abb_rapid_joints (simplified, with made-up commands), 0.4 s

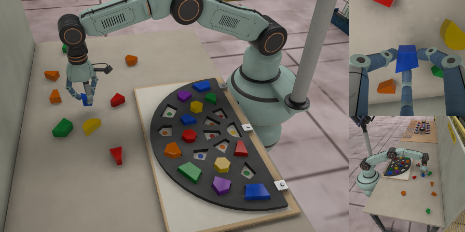R joints -6 54 43 -1 78 -41, 671 66 67, 0 -1 -100, 69 73 0, 32, tips 0 -24 146, 21 13 146, -21 12 146. Torso joints 308. Base. Camera 583 918 742, -19 -70 -69, -97 24 2
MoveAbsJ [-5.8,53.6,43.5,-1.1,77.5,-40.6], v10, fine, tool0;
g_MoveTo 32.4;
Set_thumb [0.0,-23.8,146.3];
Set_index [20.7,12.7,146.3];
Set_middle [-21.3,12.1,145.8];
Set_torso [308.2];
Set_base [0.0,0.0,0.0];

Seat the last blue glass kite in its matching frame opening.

MoveAbsJ [-11.9,41.1,65.5,-1.2,68.1,-13.8], v300, fine, tool0;
g_MoveTo 17.7;
Set_thumb [0.0,-14.8,142.6];
Set_index [10.0,5.1,141.1];
Set_middle [-11.5,7.1,142.0];
Set_base [0.0,0.2,0.0];
